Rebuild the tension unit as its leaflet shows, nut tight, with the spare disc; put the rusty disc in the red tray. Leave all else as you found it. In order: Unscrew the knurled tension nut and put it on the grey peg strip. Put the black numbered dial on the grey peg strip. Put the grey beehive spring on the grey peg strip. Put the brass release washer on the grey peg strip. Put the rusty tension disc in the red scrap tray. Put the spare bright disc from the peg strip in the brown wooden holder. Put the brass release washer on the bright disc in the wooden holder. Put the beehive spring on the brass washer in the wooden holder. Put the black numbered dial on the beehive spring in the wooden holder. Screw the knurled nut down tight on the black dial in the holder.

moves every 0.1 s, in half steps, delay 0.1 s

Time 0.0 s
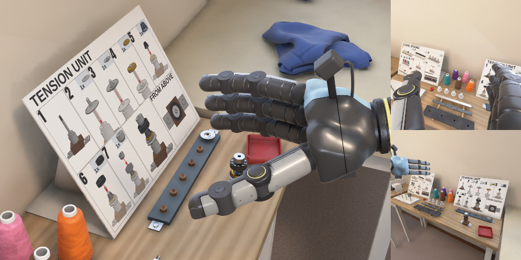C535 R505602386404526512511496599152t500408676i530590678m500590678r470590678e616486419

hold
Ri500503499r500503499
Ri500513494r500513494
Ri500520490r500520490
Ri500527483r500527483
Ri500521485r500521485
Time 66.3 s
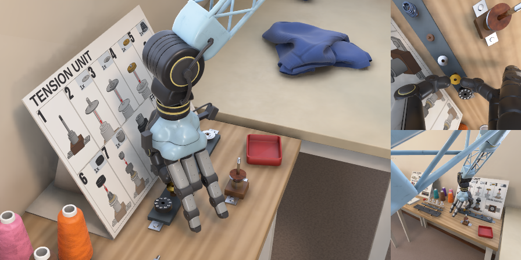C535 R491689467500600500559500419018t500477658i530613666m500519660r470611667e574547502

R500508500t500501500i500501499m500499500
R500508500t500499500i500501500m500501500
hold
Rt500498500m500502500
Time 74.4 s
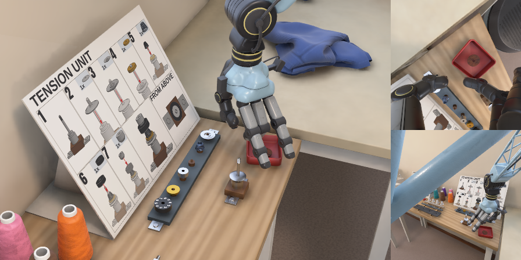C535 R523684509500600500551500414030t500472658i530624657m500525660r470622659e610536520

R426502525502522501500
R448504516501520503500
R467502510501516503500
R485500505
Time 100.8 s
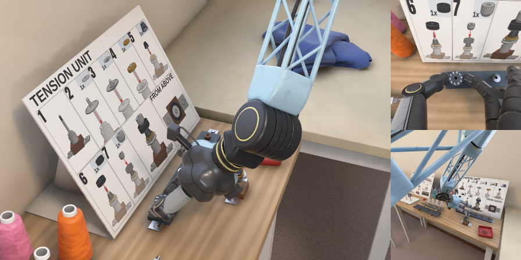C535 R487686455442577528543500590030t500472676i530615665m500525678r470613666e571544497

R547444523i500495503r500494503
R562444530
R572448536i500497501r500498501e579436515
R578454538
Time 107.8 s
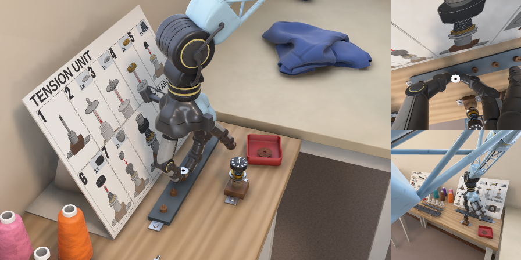C535 R495686479500600500562500579017t500478676i530617663m500518678r470617663e583547510

R511454498500426500500i500492505r500492505
R529450495500422500500i500492505r500492505
R548452491501420498500
R557458488501422498500t500504499i500494503r500494503
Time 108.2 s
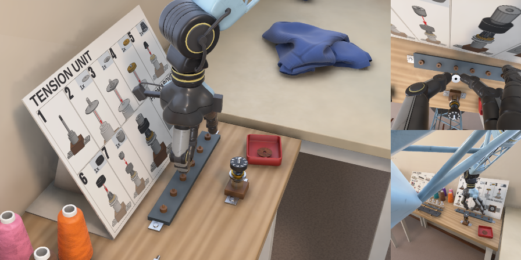C535 R498678478500600500517500598017t500479675i530607670m500519678r470607670e589546515

R562464486501422498500
R564466486500422500500i500496502m500492497r500496502
R566470487501422498500
R561480490501422498500
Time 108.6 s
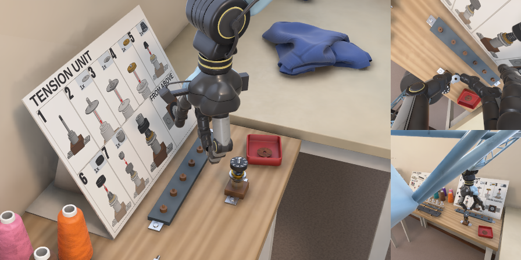C535 R510670476499600500462499592017t500479676i530601673m500519678r470601673e601542519

R550490490499426497500
R536500494499438497500
R523504495499456497500
R510508497501478498500
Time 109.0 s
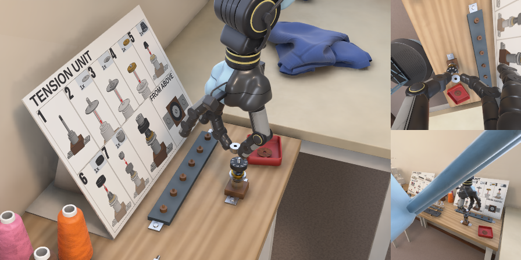C535 R520667474499600500424499565017t500479676i530600674m500518678r470600674e610542524

R503508499
hold
R500500500498500499500
hold
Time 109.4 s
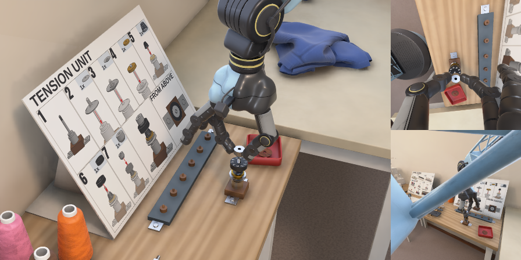C535 R522668473500600500415500553017t500479676i530600674m500518678r470600674e610544525

R500500500500500500500
R501502498
R502502494
R502504494
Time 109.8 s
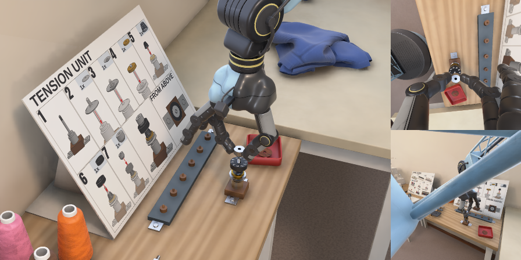C535 R522668473500600500415500553017t500479676i530600674m500518678r470600674e610544525

R501504496
R501506498
R500506500
R500508500
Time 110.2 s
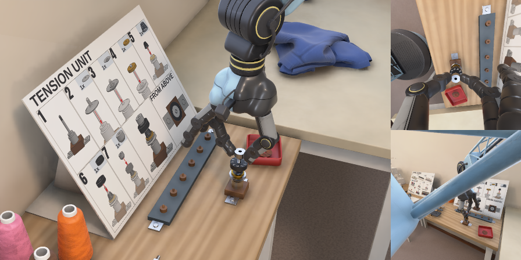C535 R522669472500600500415500553017t500479676i530600674m500518678r470600674e609544525

R500506500
R500506500
R500504500
R500504500
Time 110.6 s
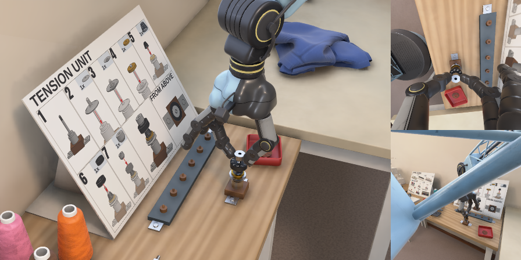C535 R522671472500600500415500553017t500479676i530600674m500519678r470600674e609545525

R503504499
hold
hold
R500502500500534500500
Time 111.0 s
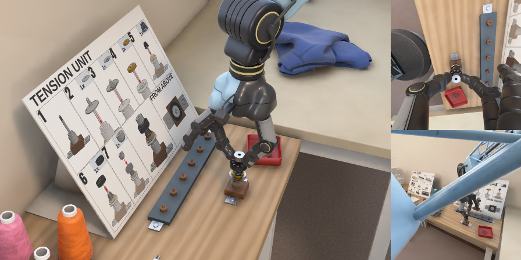C535 R522671472500600500415500553017t500479675i530600674m500519678r470600674e608545525

R500502500500570500500t500505498i500499501r500498501
R500502500500590500500i500497501m500491497r500497501
R500502500499592502500i500496502r500496502
R500500500499592502500r500497502
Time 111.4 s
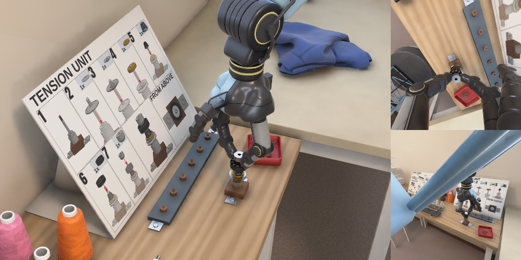C535 R522671472500600500442500582016t500480675i530599674m500519678r470599674e607541522

R500502500500594500500
R500502500498594499500
R500500500500592500500i500498501r500498500
R500500500499594502500
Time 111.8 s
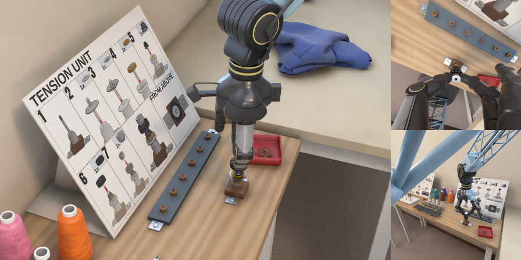C535 R522671473500600500505500600016t500480675i530596676m500519678r470596676e605534515

R500502500499596502500
R500500500500596500500
R500502500500596500500
R500502500500598500500
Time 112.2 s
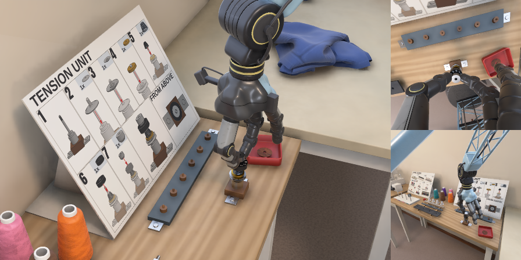C535 R522671473500600500567500575016t500479675i530595676m500519677r470594676e602526507

R500500500499598502500
R500502500500600500500
R500500500500600500500
R500500500500600500500
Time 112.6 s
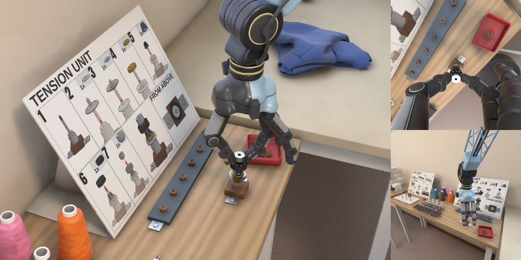C535 R522672473500600500599500514016t500479675i530595676m500519677r470594676e599519498

R500502500499602502500
R500502500500604500500
R502500501500604500500
R500500500500604500500
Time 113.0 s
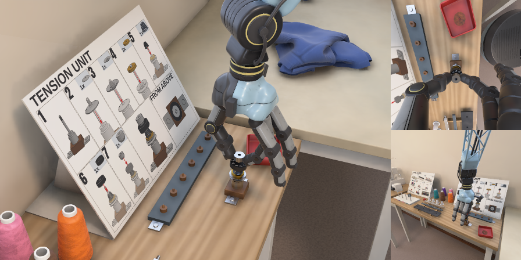C535 R522672473500600500588500452016t500479675i530595676m500519677r470594676e596514488

R502502501500606500500
R500502500500608500500
R503500499500610500500
R503500499500610500500
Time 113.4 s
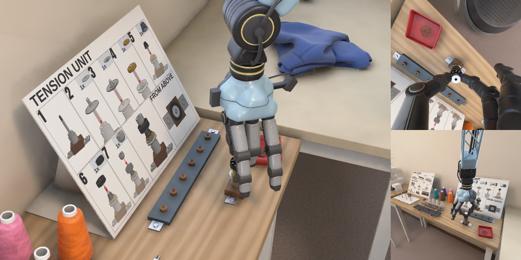C535 R522672473500600500522500402016t500479675i530595677m500519677r470594676e592510478

R501502498500612500500e478486441
R501502498500612500500
R501500498500572500500t500503500m500495499
R500502500500488500500t500501500m500499500
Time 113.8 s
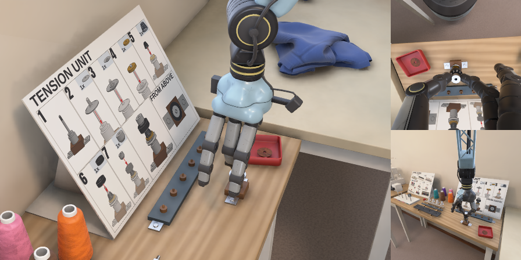C535 R522672473500600500445500416016t500479675i530595677m500519677r470594676e588507466

R501502503501418498500t500499500m500501500
R499502502501390498500
R499502502500386500500t500499500m500501500
R497500501500388500500t500498500
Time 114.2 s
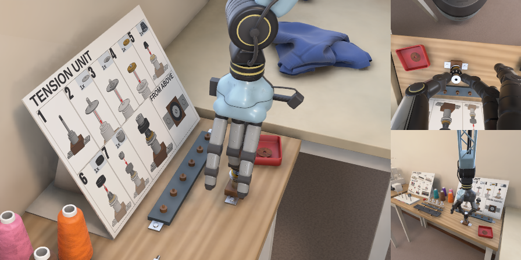C535 R522672473500600500467500406019t500478676i530595677m500520678r470594676e590508471

R500498500500388500500i500502499m500502500r500502499
R498500499500390500500
R500500500500392500500i500510495r500510495
R498500499500394500500t500499500i500517491r500519490
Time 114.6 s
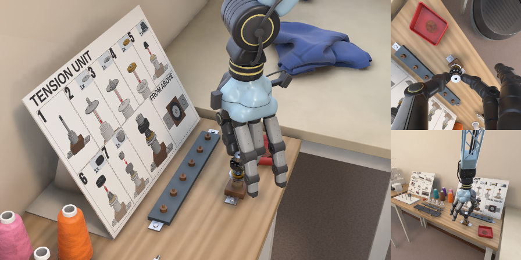C535 R522672473500600500553500415022t500476676i530596676m500522678r470595675e594511482

R499500497500394500500i500519489m500501500r500517490
R501500498500396500500t500499500i500515490r500515490
R500500500500400500500t500499500i500509493r500512491
R500500500500402500500i500506495r500509493
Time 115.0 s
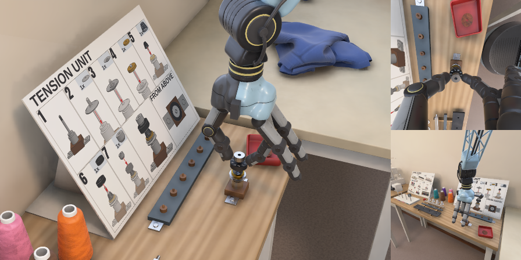C535 R522672473500600500597500475024t500476676i530616665m500523678r470615665e597517493

R500500500500402500500i500505496r500505496e516528544
R502500501500402500500i500505496
R500500500500402500500i500504496r500501499
R500500500500404500500
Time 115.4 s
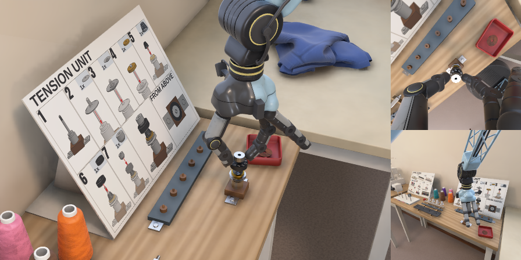C535 R522671473500600500590500544025t500475676i530622659m500523678r470624658e601522502

R502502501500404500500i500503497r500501499
R502500501500404500500i500503497
R500500500500406500500
R500500500501408498500
